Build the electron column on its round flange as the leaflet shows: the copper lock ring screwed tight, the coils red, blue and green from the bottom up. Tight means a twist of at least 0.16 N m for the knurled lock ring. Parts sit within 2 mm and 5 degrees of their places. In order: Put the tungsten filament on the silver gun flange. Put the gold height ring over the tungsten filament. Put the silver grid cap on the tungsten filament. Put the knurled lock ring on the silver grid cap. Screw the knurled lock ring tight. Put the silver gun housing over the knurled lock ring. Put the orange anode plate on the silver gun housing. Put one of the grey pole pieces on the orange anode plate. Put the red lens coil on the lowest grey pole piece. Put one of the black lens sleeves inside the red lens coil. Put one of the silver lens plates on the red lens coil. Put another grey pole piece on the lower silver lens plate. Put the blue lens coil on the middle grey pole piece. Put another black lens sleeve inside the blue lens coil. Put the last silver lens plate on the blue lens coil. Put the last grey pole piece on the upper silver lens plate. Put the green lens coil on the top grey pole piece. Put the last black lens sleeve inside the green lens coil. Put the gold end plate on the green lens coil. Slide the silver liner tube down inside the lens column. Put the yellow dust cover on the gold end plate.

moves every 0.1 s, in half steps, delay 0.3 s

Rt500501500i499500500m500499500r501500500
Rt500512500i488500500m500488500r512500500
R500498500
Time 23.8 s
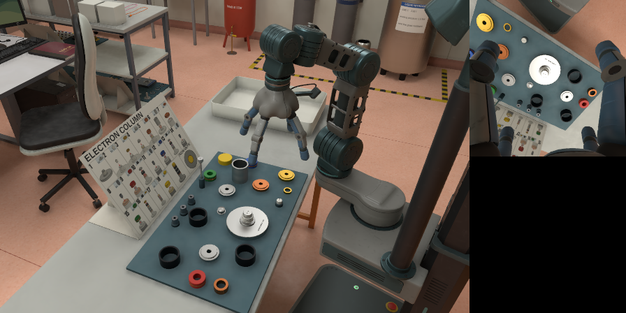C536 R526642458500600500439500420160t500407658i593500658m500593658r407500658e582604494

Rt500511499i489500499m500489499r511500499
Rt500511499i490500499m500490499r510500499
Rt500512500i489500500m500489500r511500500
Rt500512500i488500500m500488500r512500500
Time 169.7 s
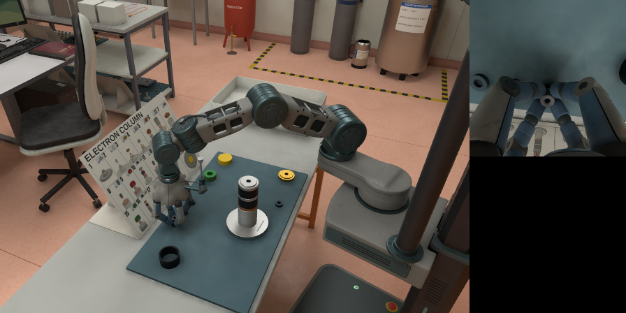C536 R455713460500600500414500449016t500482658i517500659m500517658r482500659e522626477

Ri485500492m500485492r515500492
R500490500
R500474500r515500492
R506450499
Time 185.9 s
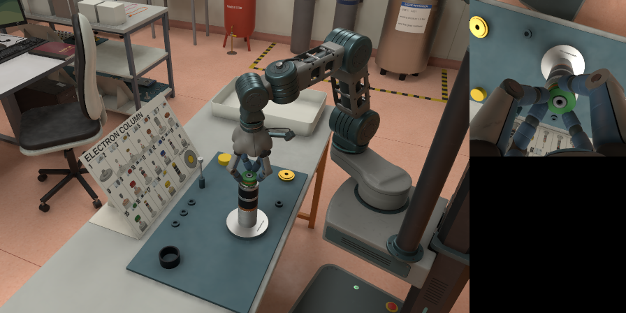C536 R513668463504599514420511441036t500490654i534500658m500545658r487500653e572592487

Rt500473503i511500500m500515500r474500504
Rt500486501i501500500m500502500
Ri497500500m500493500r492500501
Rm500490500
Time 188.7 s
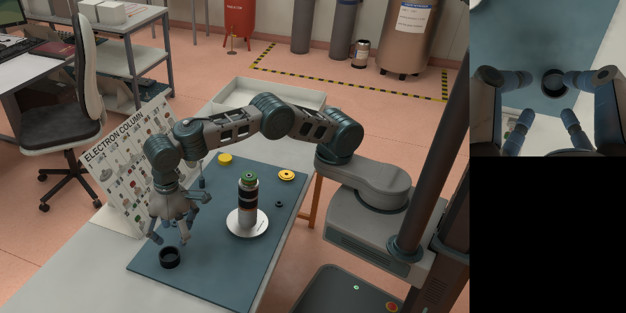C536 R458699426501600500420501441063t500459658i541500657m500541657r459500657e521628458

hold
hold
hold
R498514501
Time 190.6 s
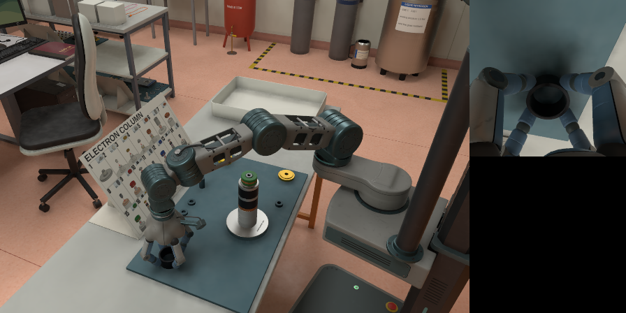C536 R456714425500600500419500441051t500465657i536500657m500535657r465500657e519634457

R532434519e532460527
R547418530e547450539
R557414536
R562414538
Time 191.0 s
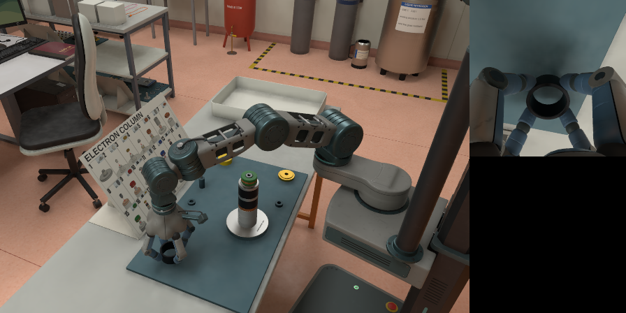C536 R459706427500600500420500441051t500465657i536500657m500535657r465500657e522628460

R566416541
R567418542
R567418542
R569420543
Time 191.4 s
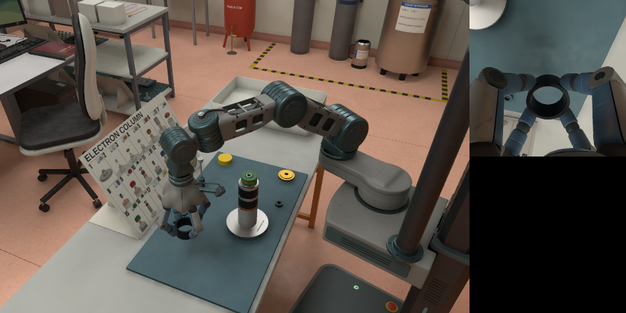C536 R471688434499600500419499441051t500465657i536500657m500535657r465500657e535616469

R571422542
R573426546
R574428548
R576434548
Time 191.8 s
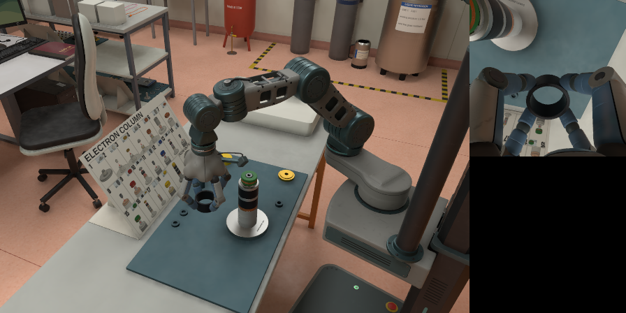C536 R485672443499600500419499441051t500465657i536500657m500535657r465500657e549604478

R579440549
R572460544
R562488538
R542514526
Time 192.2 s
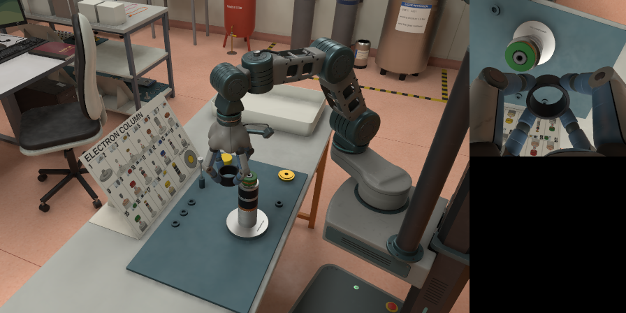C536 R501658453499600500419499441051t500465657i536500657m500535657r465500657e565596487

R522530513
R507528505e507510501
R501516502e502508499
hold
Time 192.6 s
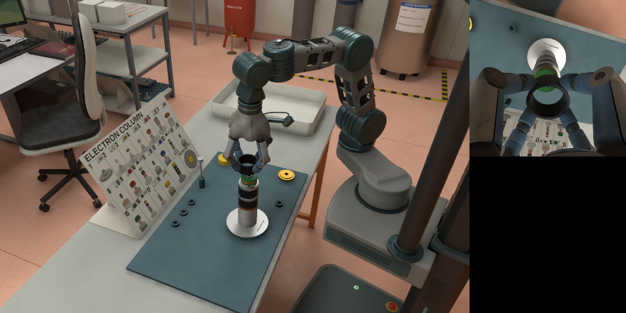C536 R511660459499600500419499441051t500465657i536500657m500535657r465500657e575593492

hold
R500498500
R502500499
R500508500
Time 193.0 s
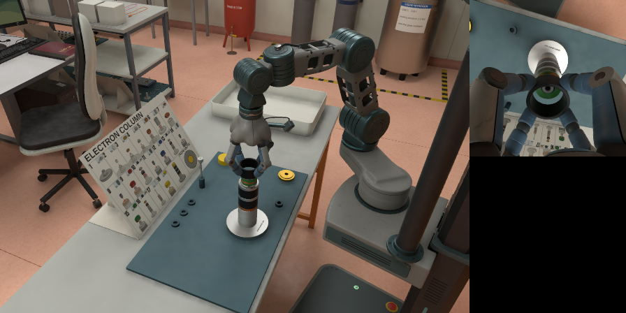C536 R511662459500600500420500441051t500465657i536500657m500535657r465500657e575594492

R500520500
R500530500
R501534502
R500528500
R501520502
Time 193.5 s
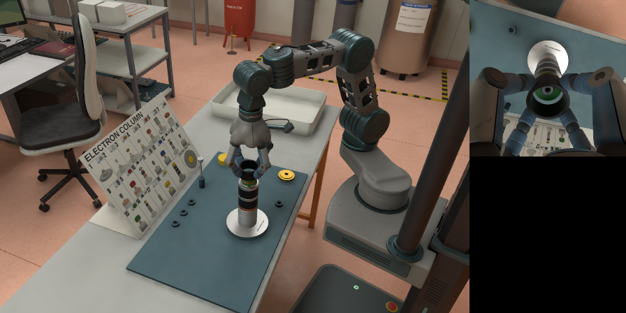C536 R511665459500600500420500441051t500465657i536500657m500535657r465500657e575594491

R500510500
hold
hold
R500502500t500506498i491500497m500491497r509500497
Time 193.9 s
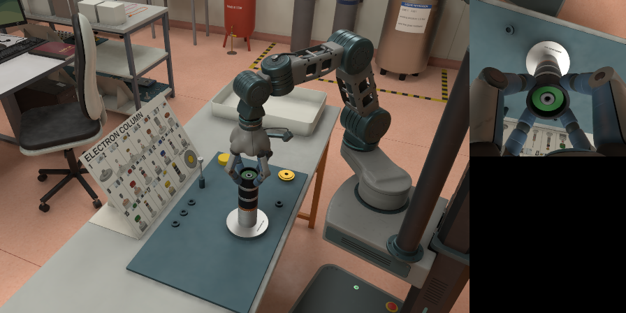C536 R511670459500600500419500441051t500465657i536500657m500535657r465500657e574595491

Rt500501500i501500500m500501500r501500500
R500500500t500498500i502500500m500502500r498500500
Rt500496500i504500500m500504500r496500500
Rt500496500r496500500
hold
Rt500498500r498500500
Ri501500500m500501500
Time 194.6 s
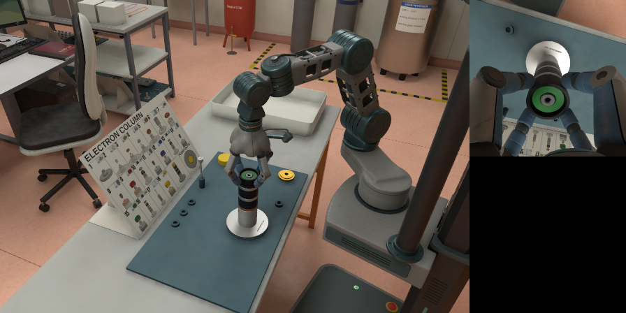C536 R511670459500600500420500441060t500461657i540500657m500540657r461500657e574595491

R500492500t500499500m500501500r499500500
R500476500t500499500
R501454502r499500500
R503438505i501500500m500501500
R511440517
R522460534
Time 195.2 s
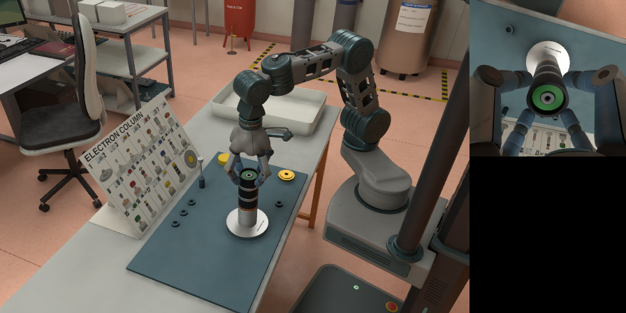C536 R511667459500600500420500441063t500459657i541500657m500541657r459500657e575594492

R534486554t500501500
R545514571m500499500
R550534580
R550546580
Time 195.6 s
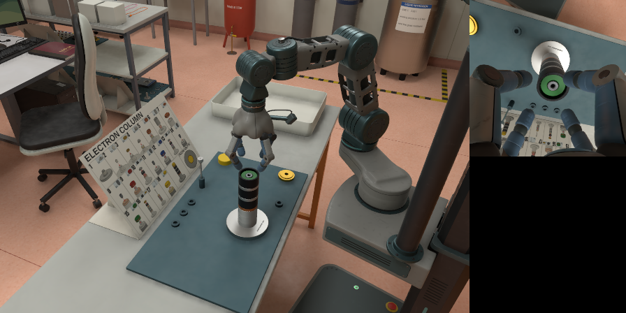C536 R514657464500600500420500441064t500458657i541500657m500542657r458500657e581591495

R549552578
R545556576
R545560574
R545564571
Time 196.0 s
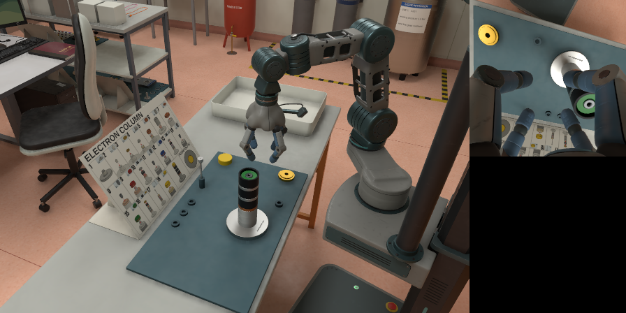C536 R524664480500600500420500441063t500459657i542500657m500541657r458500657e594589501

R544566569
R542568568
R541570567e518508504
R540572565e511510503
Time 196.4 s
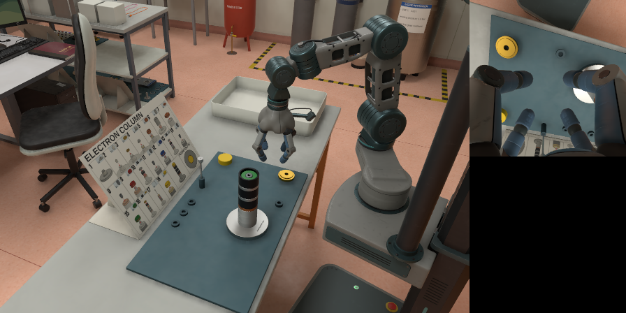C536 R534678495500600500420500441062t500459657i542500657m500541657r458500657e602589504

R540574560
R534574554
R525566541
R515552524
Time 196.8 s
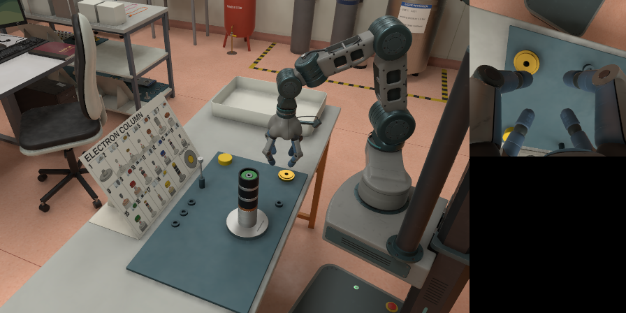C536 R542692509500600500420500441062t500459657i542500657m500541657r458500657e604591505

R508534512
hold
hold
hold
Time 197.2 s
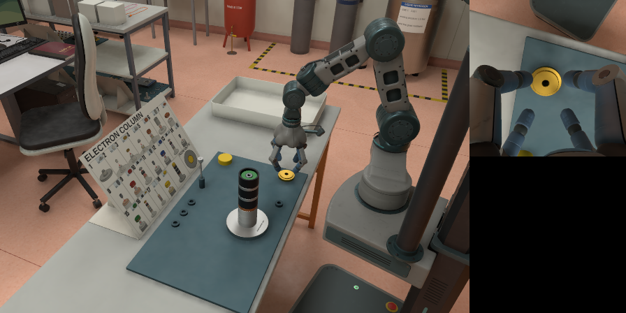C536 R547705516500600500420500440062t500459657i542500657m500541657r458500657e600593507

hold
R500514500
R500528500
R499538498
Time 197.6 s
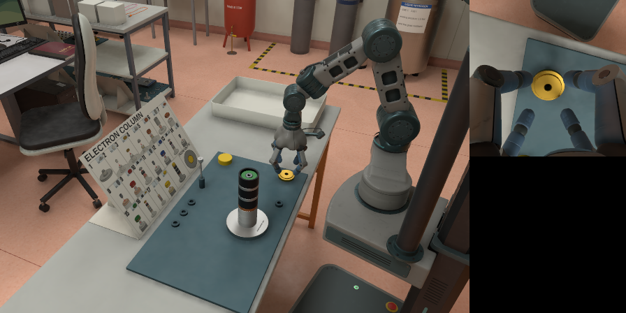C536 R547706516500600500420500441062t500459657i542500657m500541657r458500657e600593507

R499538498t500504500i497500500m500496500r504500500
R500532500
R500522500t500504500i497500500m500496500r504500500
R500512500t500504500i497500500m500496500r504500500
